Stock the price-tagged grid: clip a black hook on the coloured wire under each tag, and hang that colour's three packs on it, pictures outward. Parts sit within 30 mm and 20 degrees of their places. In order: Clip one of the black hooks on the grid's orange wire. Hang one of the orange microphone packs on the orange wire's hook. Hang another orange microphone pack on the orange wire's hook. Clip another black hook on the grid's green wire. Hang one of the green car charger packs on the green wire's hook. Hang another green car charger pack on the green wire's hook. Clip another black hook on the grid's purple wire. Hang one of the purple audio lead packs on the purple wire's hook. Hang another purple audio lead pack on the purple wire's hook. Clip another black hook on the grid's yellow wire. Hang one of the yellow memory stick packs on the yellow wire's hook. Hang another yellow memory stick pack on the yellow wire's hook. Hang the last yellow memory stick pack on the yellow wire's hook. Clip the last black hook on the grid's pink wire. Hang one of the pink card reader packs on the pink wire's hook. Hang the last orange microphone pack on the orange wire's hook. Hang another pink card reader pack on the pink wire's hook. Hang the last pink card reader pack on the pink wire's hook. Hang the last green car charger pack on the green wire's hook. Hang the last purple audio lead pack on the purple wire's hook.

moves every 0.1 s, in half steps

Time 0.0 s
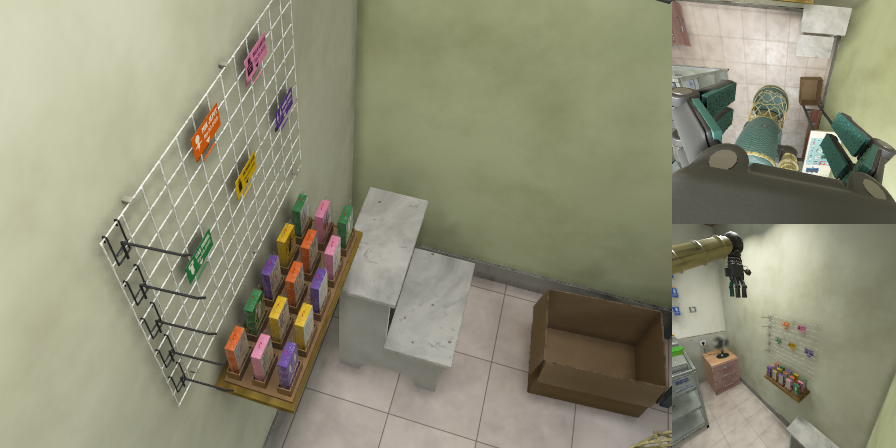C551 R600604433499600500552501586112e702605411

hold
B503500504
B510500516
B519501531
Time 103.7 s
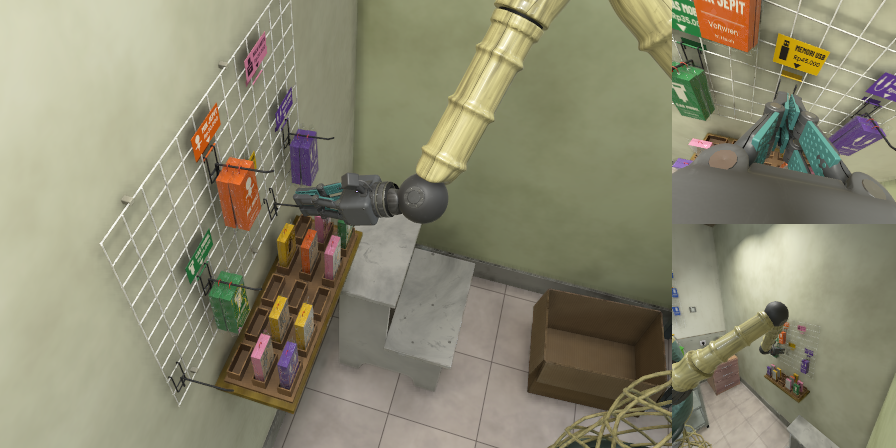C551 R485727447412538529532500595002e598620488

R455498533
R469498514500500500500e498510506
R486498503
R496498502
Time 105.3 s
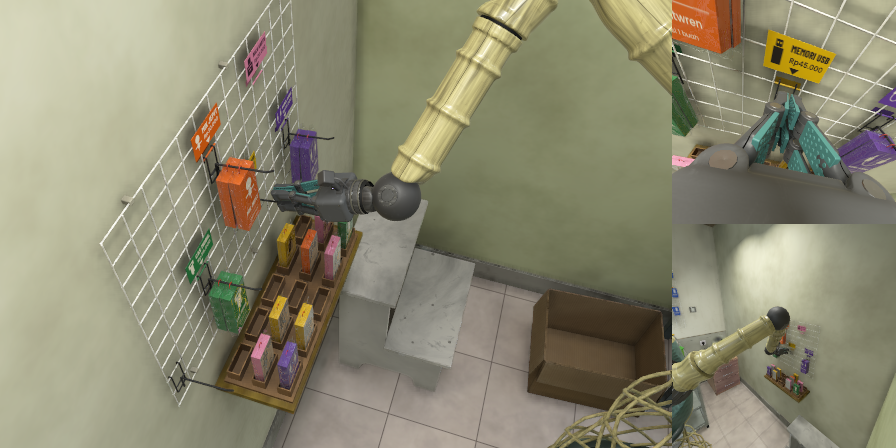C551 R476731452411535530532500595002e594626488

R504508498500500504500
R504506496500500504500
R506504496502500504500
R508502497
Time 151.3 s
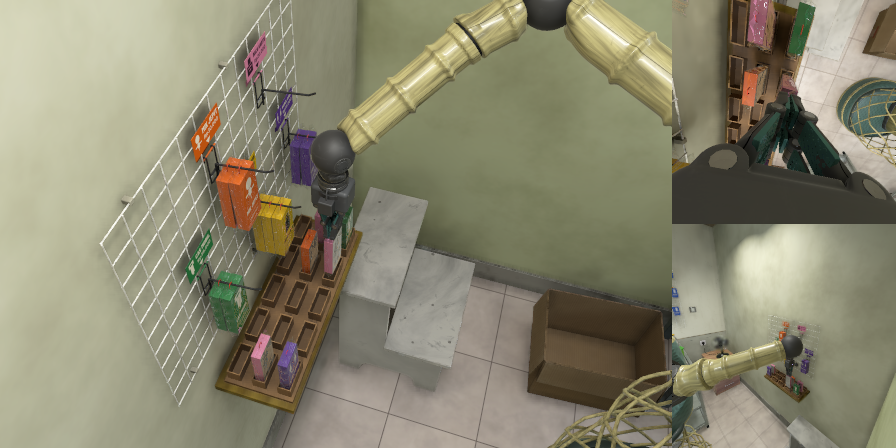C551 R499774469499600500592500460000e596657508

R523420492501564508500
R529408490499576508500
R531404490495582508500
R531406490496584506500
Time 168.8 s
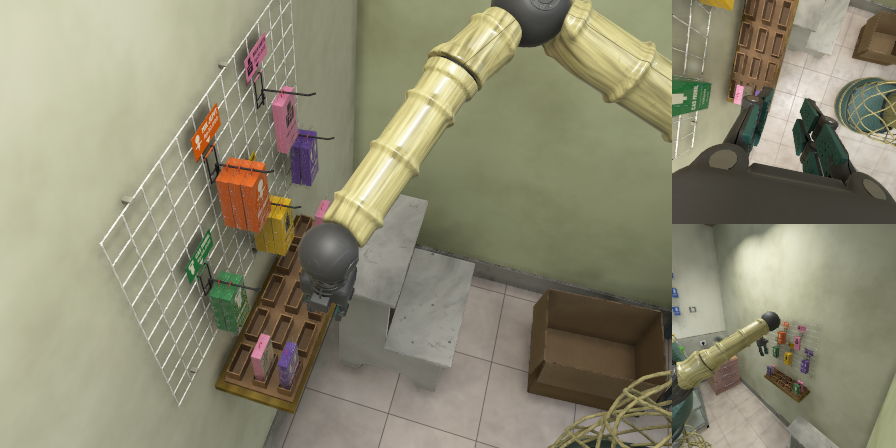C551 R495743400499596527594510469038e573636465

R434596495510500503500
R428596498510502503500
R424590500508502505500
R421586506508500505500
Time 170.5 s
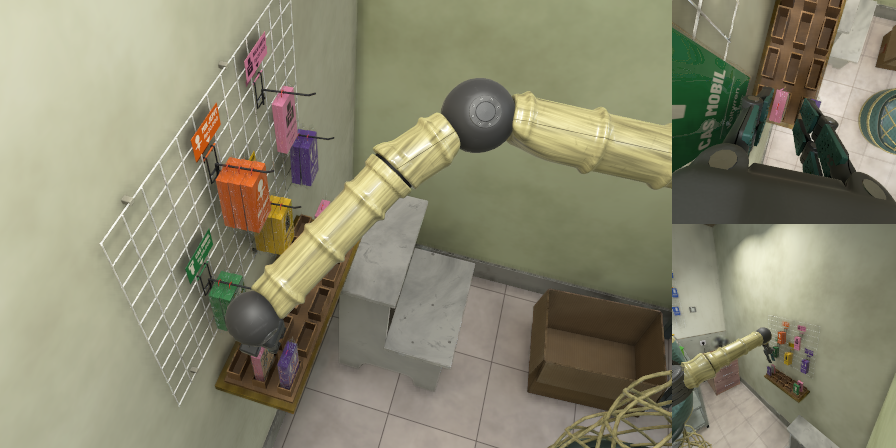C551 R465776402497592538594516469038e556668439

R498524500498500496494
R498548500496498494500
R500546500496498494500
R500526500498500496468
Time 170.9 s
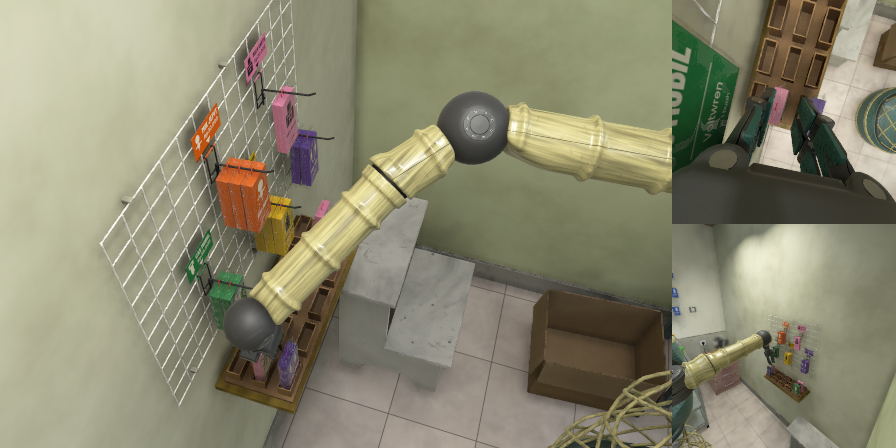C551 R464783403500593536594512469032e555674438

R502510500
hold
hold
R500498500
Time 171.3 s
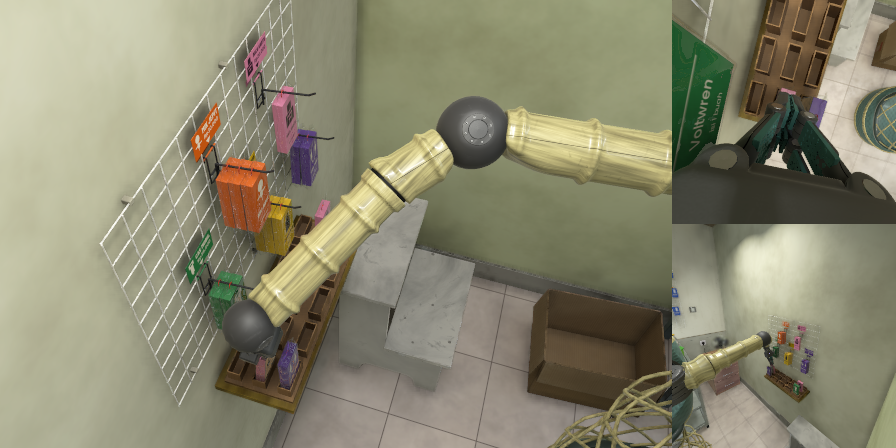C551 R465785403501593536594511469000e554675438

R500484500
R502468498
R504452498
R508446497502500502500
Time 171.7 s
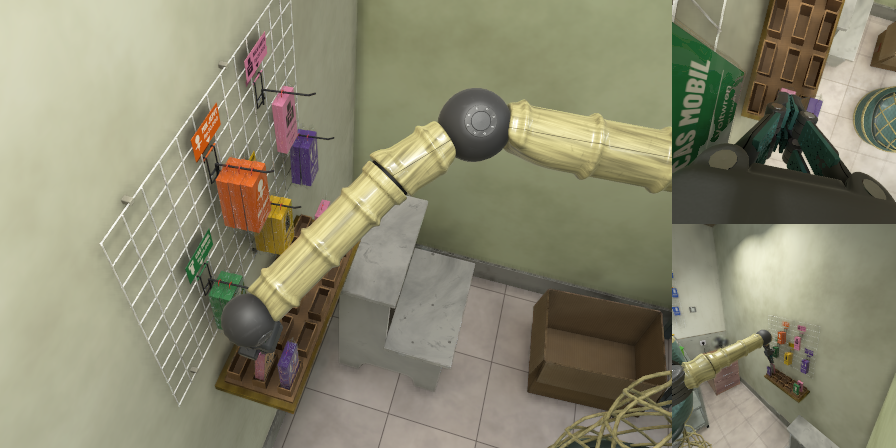C551 R465778402501593536594511469000e555671439

R521446492505500512500
R537450489508502523500
R547448490506508529500
R548442496500516528500
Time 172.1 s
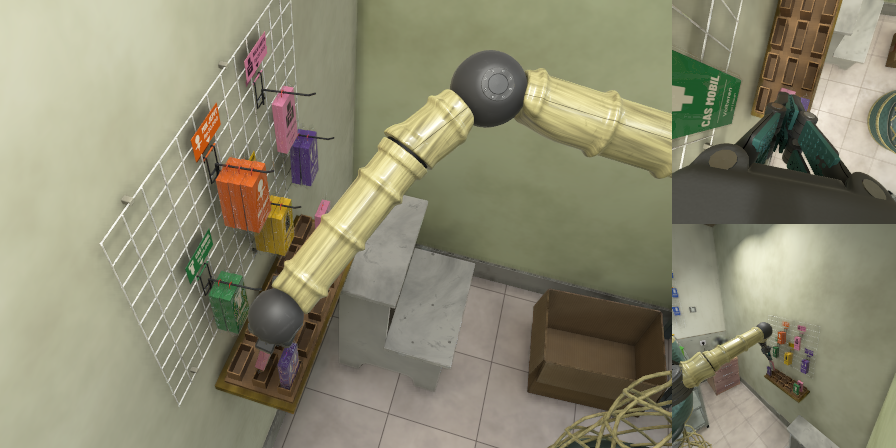C551 R472767400487591540590528467000e559655444

R547438514488534523500
R544434533475552518500
R542426549467566515500
R544420560467572515500
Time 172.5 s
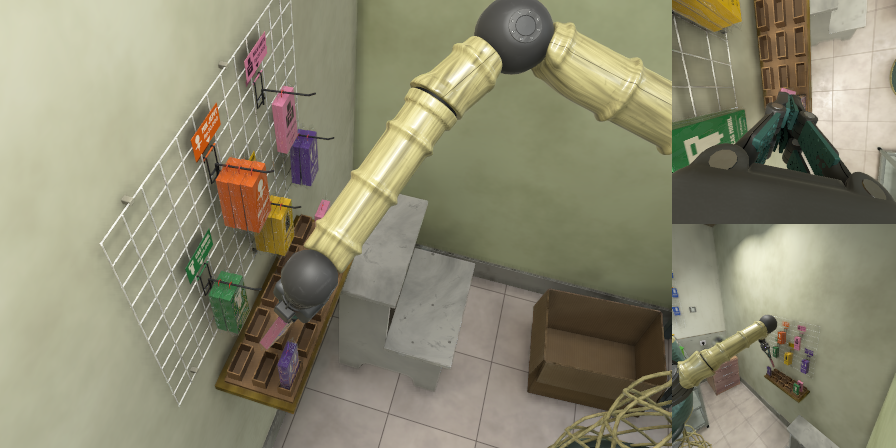C551 R482752407485594532567533434000e569641459

R541418563467576513500
R537418565467578509500
R533422567467578506500
R531422569470578504500
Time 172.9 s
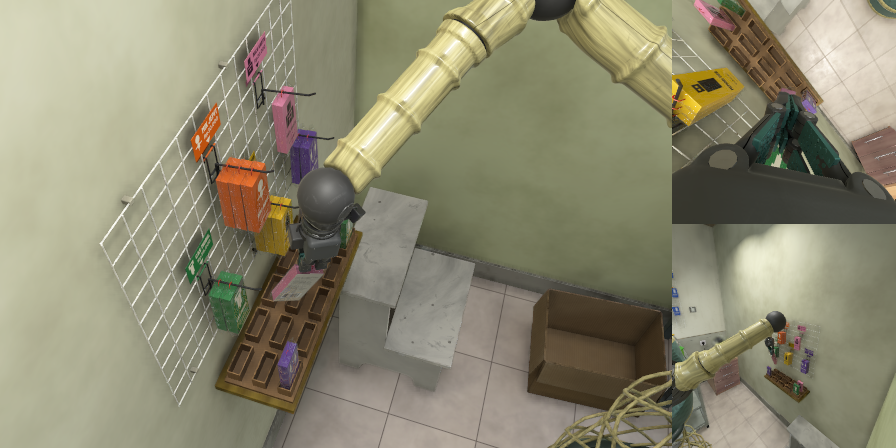C551 R490737419488598517523520405000e584633481

R531422571472578500500
R531422571472578496500
R527424568474578494500
R525424570475580492500
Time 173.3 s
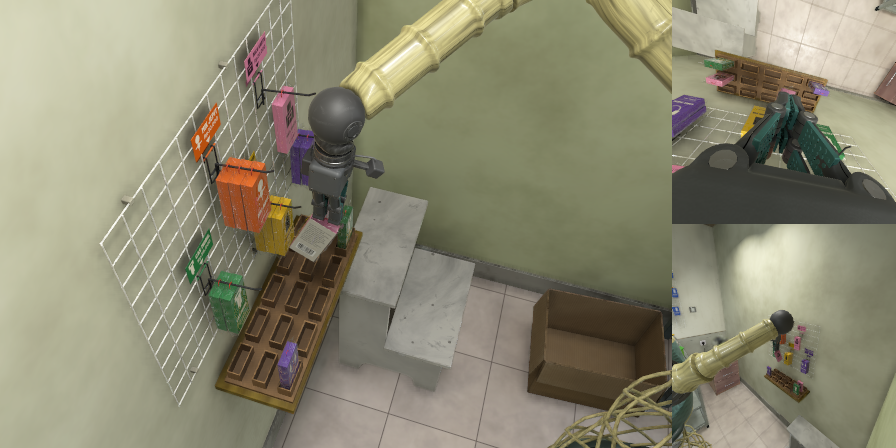C551 R497718436494600499457497410000e599629496

R523424570475580488500
R521422570477578484500
R519422570477578482500
R515424569479578480500
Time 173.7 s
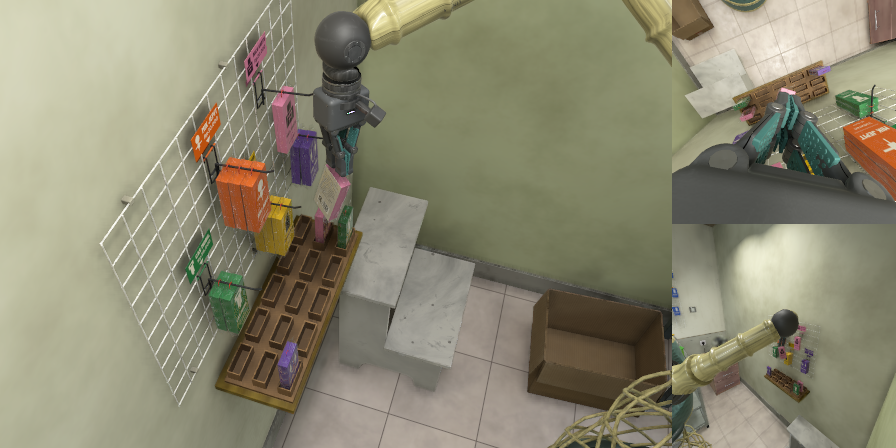C551 R502703449499599485417491445000e612626506

R511424569480576476500
R507424569482576475500
R497430560484570475500
R486436553486562475500
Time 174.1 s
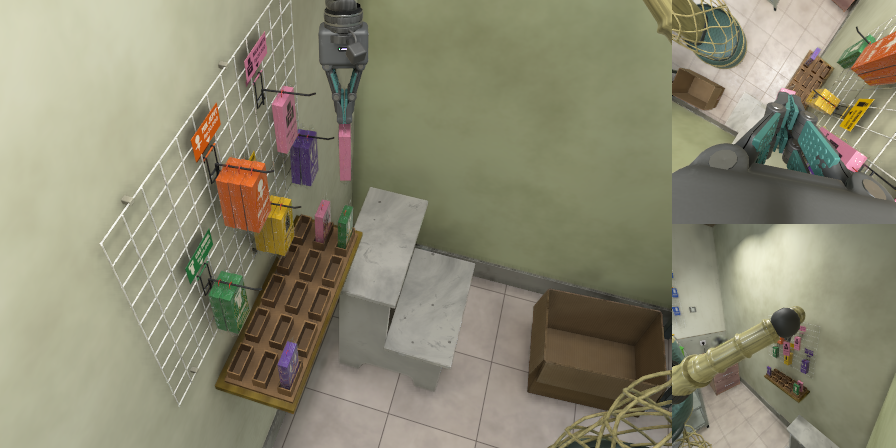C551 R504687465503595470400503501000e619623509

R473454538490544477500
R466472525493528483500
R469488514497514490500
R479496506498504494500
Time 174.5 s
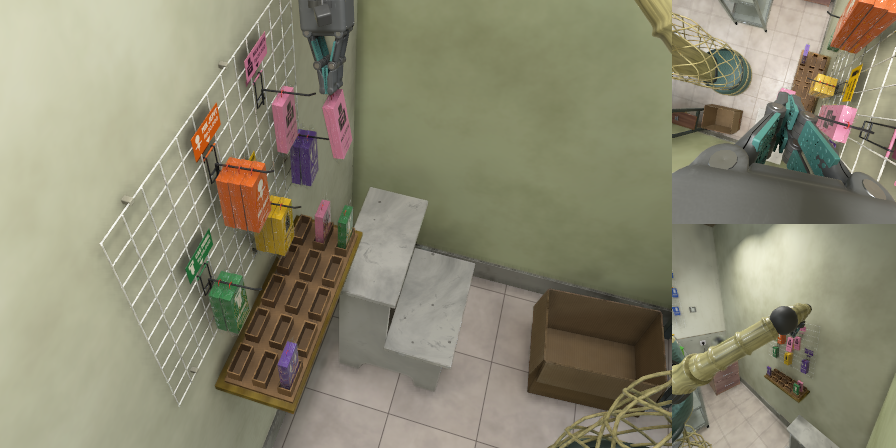C551 R497678473507592461407520531000e613623505

R490498501
hold
hold
hold
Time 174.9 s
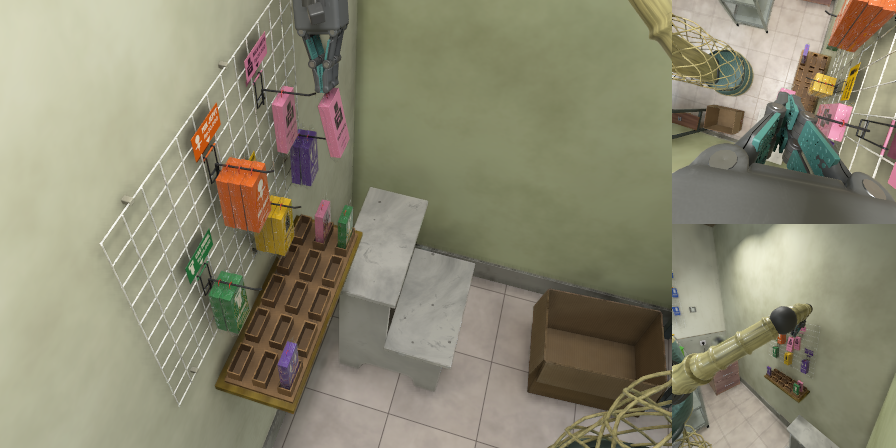C551 R496678474508592461407521530000e611623504

hold
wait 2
R500500496
hold
hold
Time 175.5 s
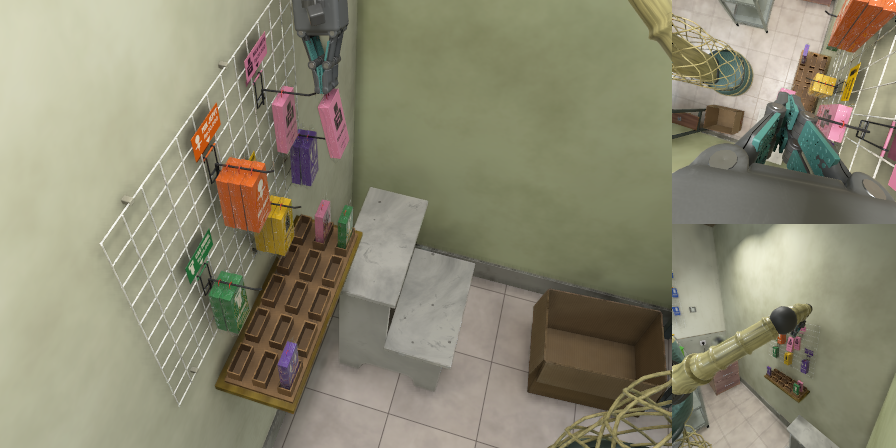C551 R496678473508592461407521530000e611623504

R502498498
hold
R496498500
R486498499
R480500500502500498500
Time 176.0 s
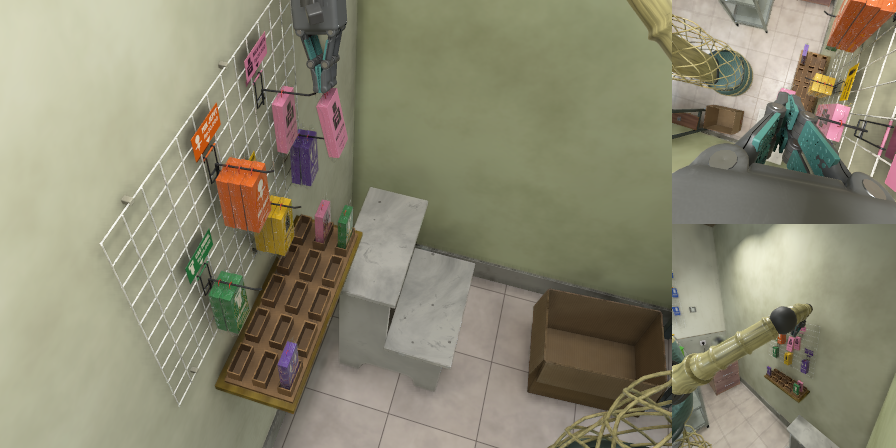C551 R495678474508592461407521530000e610624503

R480500502
R484500503
R486500505500500502500
R486504503502500504500
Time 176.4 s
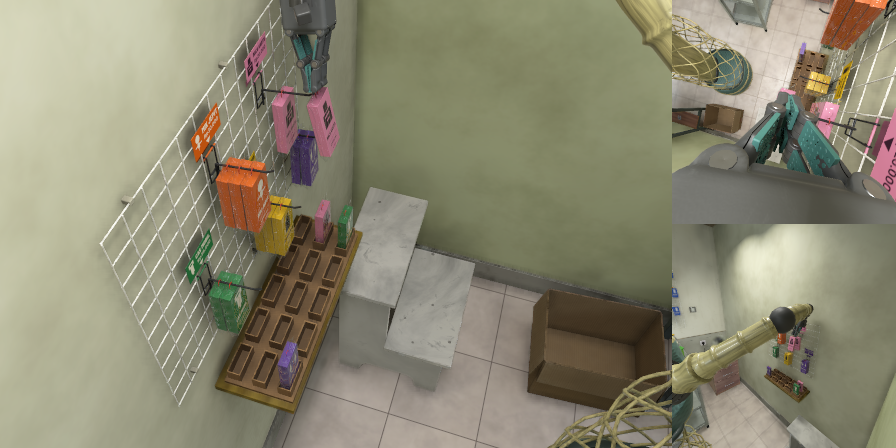C551 R491678475508592461407521530000e606625500

R484508503502500506500
R480508504503500510500
R471506508505502516500
R467504509506500521500
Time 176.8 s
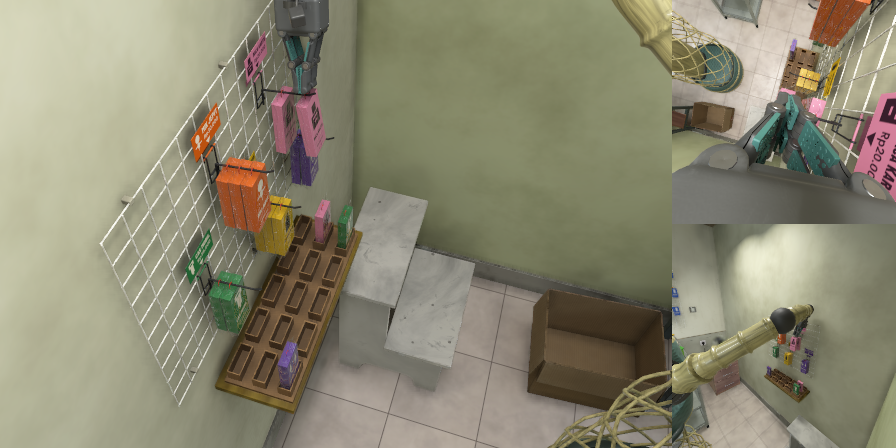C551 R485680476501593463406513531000e605625500

R465504509508500523500
R469502508508500523500
R477500506507500517500
R486498503503500510500
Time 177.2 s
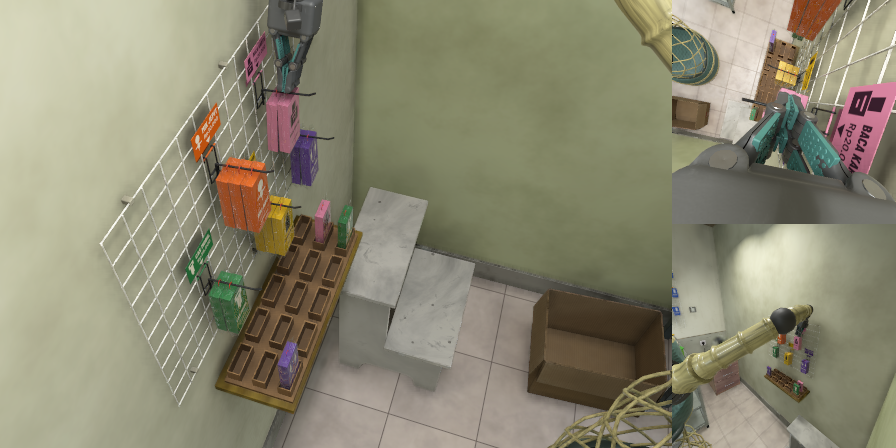C551 R479681478487594469405497531000e606625501

R494500500
hold
hold
hold
hold
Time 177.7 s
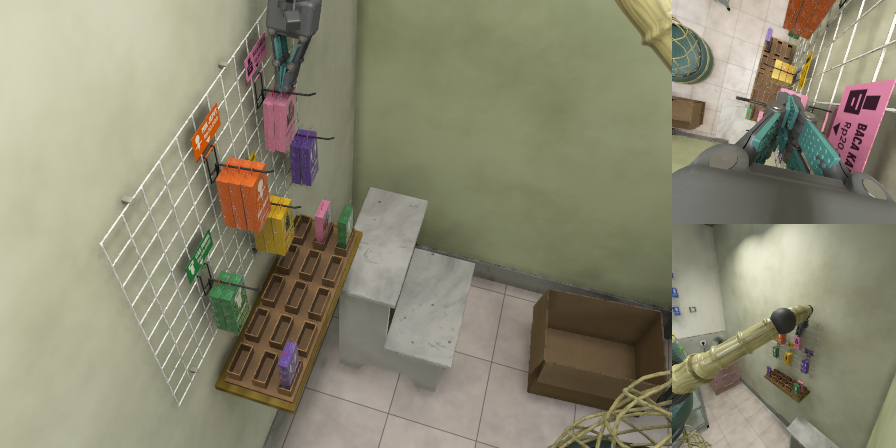C551 R478681479485594469405495531000e606625501

R500498498500500500510
R500498498500500500508
hold
hold
